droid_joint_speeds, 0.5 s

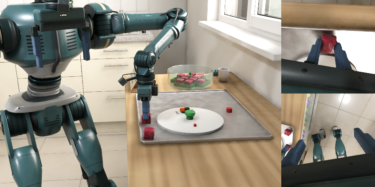R joints 119 25 -98 84 -64 98 -121, 471 -95 327, 0 0 -100, 0 -100 0, 110. L joints 100 70 -125 135 -107 70 115, 300 266 38, 0 0 -100, -75 66 0, 30. Torso joints 372. Base. Camera 1234 -374 492, -79 52 -31, 56 83 -2

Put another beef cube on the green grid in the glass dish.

[0.00, 0.00, 0.00, 0.00, 0.00, 0.00, 0.00, 0.00, 0.17, 0.09, 0.14, 0.08, 0.23, 0.20, -0.08, 0.76, 0.000, 0.000, 0.000, 0.000]
